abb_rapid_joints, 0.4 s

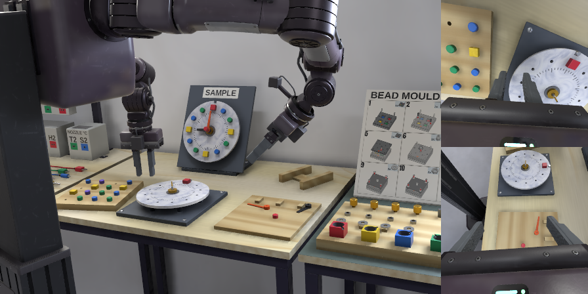R joints 80 60 -102 95 -61 37 13, 411 -189 189, -28 64 -72, 92 40 0, 110. L joints 70 53 -106 116 -66 -25 5, 335 196 83, 0 0 -100, 57 -82 0, 28. Torso joints 887. Base. Camera -530 -1083 571, 65 71 -27, 73 -68 -7
T_ROB_R: MoveAbsJ [79.9,60.5,-101.9,94.8,-60.7,36.6,12.9], vmax, fine, tool0;
T_ROB_R: g_MoveTo 109.7;
T_ROB_L: MoveAbsJ [70.3,52.6,-106.2,116.3,-65.6,-24.9,4.7], vmax, fine, tool0;
T_ROB_L: g_MoveTo 27.7;
Set_torso [887.1];
Set_base [0.0,0.0,0.0];

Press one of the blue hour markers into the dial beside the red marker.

T_ROB_R: MoveAbsJ [79.8,60.3,-101.9,94.5,-60.7,36.7,12.8], vmax, fine, tool0;
T_ROB_L: MoveAbsJ [65.0,67.0,-109.0,123.4,-57.6,-30.5,5.1], vmax, fine, tool0;
Set_base [0.1,0.0,0.0];
